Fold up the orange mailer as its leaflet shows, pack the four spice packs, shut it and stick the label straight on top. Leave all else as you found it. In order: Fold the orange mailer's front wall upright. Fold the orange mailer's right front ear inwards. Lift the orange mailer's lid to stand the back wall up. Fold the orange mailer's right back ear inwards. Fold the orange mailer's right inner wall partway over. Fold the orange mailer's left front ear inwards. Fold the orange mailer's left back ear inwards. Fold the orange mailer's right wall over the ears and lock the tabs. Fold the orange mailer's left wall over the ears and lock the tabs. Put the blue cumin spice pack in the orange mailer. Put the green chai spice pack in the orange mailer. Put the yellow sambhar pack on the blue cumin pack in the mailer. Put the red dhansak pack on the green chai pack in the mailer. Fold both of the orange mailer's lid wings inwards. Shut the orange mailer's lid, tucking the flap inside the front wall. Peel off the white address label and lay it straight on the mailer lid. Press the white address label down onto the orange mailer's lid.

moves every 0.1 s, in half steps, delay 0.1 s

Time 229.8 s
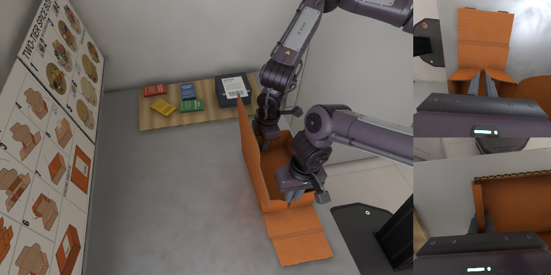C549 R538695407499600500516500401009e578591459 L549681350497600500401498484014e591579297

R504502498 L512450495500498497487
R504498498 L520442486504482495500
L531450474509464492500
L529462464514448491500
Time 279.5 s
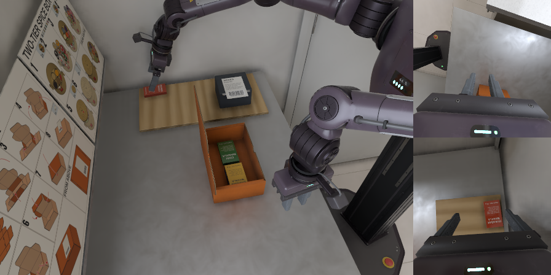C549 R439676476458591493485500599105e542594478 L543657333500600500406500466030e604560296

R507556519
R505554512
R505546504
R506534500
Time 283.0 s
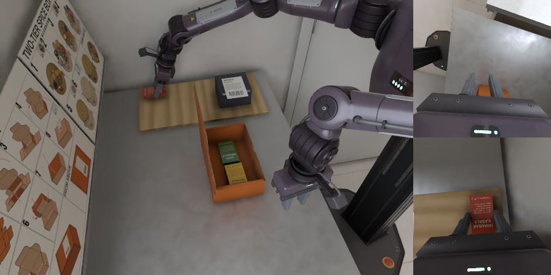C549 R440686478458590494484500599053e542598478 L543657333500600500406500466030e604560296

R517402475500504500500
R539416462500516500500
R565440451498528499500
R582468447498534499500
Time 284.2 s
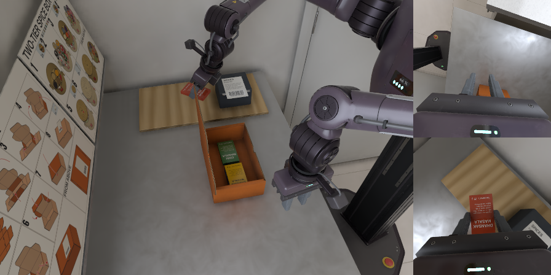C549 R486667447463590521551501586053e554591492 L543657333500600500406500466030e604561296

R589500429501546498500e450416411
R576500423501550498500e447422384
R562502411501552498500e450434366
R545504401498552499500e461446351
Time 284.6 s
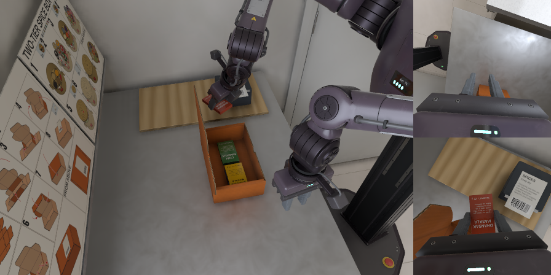C549 R503667431473590533578500562053e544576474 L543657333500600500406500466030e604561296

R530506396498550499500e476458343
R520512395500548500500e487478348
R518526401500544500500e491506365
R510556431498530499500e488536402
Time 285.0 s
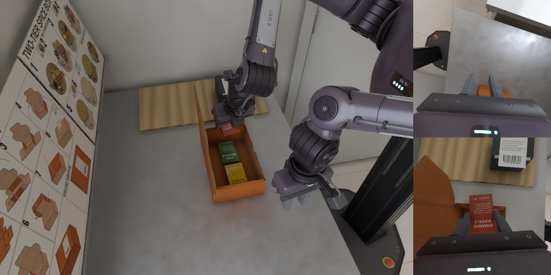C549 R509671406489590542597500525053e538567435 L543657333500600500406500466030e603561296

R503584466498514499500e483558437
R499582492e485556466
R499564502499500502500
R502540501
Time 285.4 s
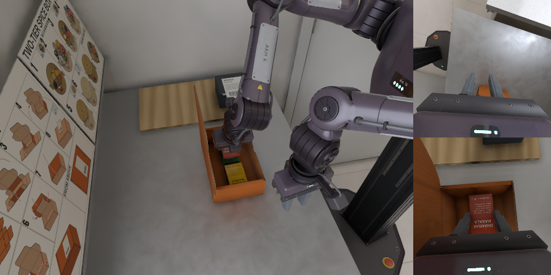C549 R509688401492590542598500519053e535578426 L543657333500600500406500466030e604561296

R503524500499500502517
R503510500
hold
hold
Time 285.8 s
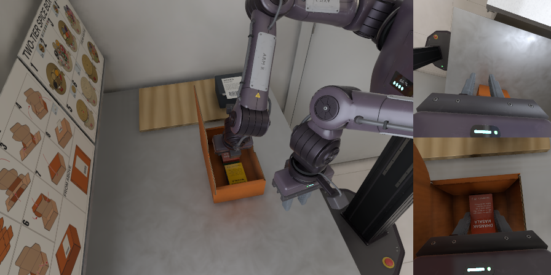C549 R509691401492591541598500519053e535580425 L543657333500600500406500466030e604561296

R502498501
hold
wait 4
R502500501
hold
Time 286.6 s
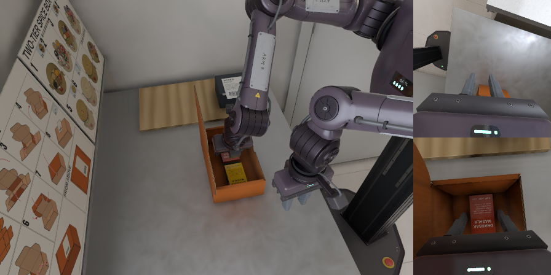C549 R509691401492591541598500519070e535580425 L543657333500600500406500466030e604561296

R502500501
hold
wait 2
R502490501e501496493 L503490500e496492505
R502476501e501482493 L503478500e496478505
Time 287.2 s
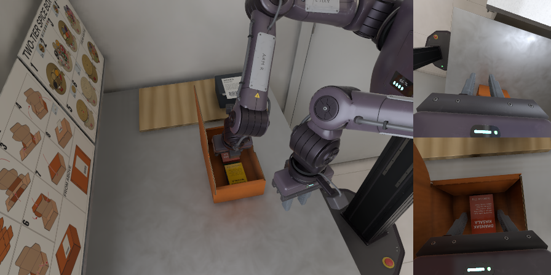C549 R509692402492591541598500519070e535580425 L543657333500600500406500466030e604561296

R503462500e501468493 L504464501e496468502
R503452500e501462496 L504452501e497462503
R503450500e500460497 L503448500e497460503
R504452501e501462496 L503452500e497460503
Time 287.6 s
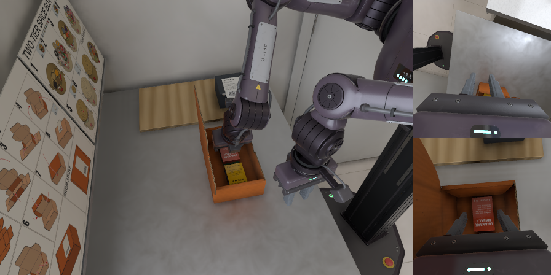C549 R508683401492591541598500519070e535570426 L543648333500600500406500466030e604551296

R502460501e500466494 L502462501e495464503
R502460501e500466494 L502462501e495464503
R503460500e500466494 L503460500e496464502
R503460500e500466494 L503458500e496464502
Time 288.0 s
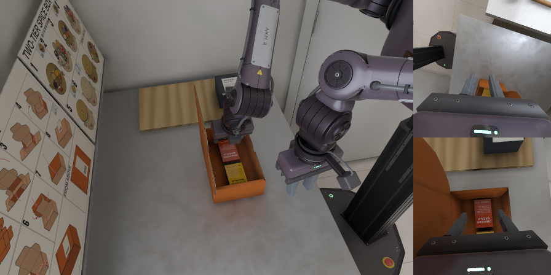C549 R508674401492591541598500519070e535564426 L543640333500600500406500466030e604544296

R504460501e500466494 L503458500e495462503
R503458503e501464493 L503458500e495460503
R502464501e499466492 L503464500e495464503
R503476500e499478489 L503478500e493474502
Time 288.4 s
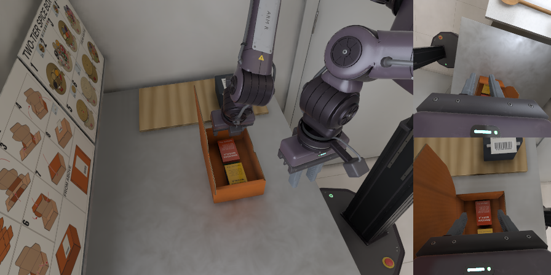C549 R508665402492591541598500519070e535553426 L543630333500600500406500466030e604533296

hold
hold
hold
hold
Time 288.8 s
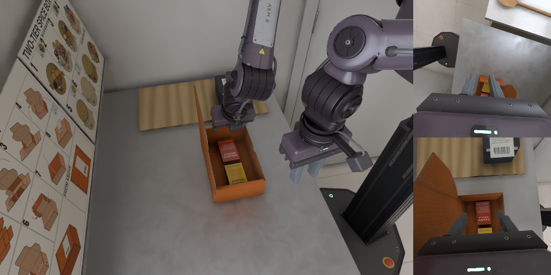C549 R509663402492591542598500519070e535552425 L543629333500600500406500466030e604532296

L504496501
B500501498
B499508487
B498519470
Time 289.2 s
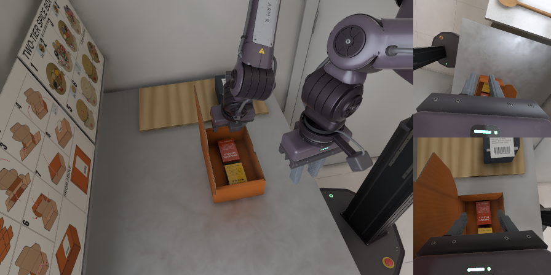C549 R509663402492591541598500518070e536551426 L543628334500600500406500466030e603532296

B498530453
B498537444
B498538441
B498535445
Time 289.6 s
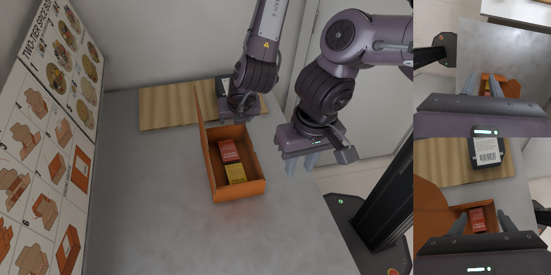C549 R516663409497591542600500506070e545551429 L541628337500600500402500478030e597532291

B498528455
B499518471
B500507488
hold
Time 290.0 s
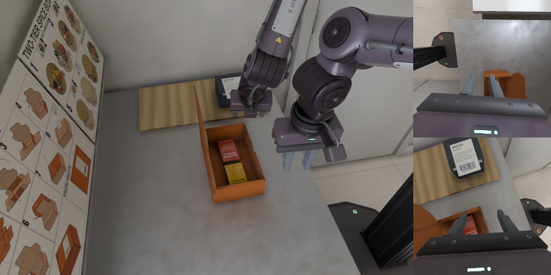C549 R525663415503591542600500492070e557551431 L540628339500600500400500492030e589532288

hold
hold
hold
hold
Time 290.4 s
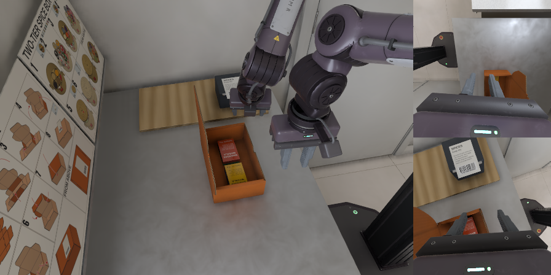C549 R525663416503591542600500492070e557551432 L540628341500600500400500492030e588532289

hold
hold
hold
hold
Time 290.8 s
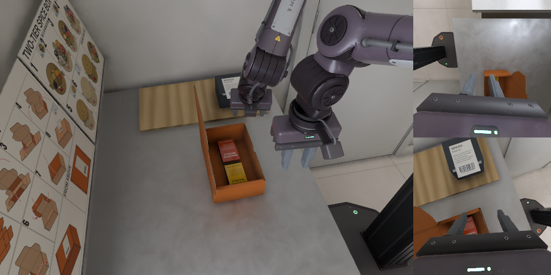C549 R525663415503591542600500492070e557551431 L540628340500600500400500492030e588532288

R488492511500480500470 L493504499500516506510
R472486520500458500500 L484508497498536511500
R458480527502440501500e507494538 L474512496497552516500
R450478533500430503500e510508570 L467514498498562520500
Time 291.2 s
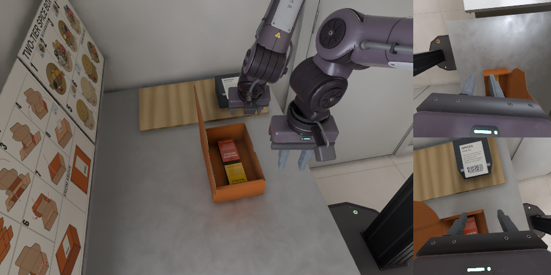C549 R520661418494591542599500514070e558549436 L537630340495600500401495511040e589531289

R447478536500426503500e517516590 L464516498500566521500
R448478534502424501500e523526595 L466516499498568520500
R454478528502422501500e533534601 L466514499497568521500e497516482
R458476524500422503500e545538603 L467514498499568523500e495534466
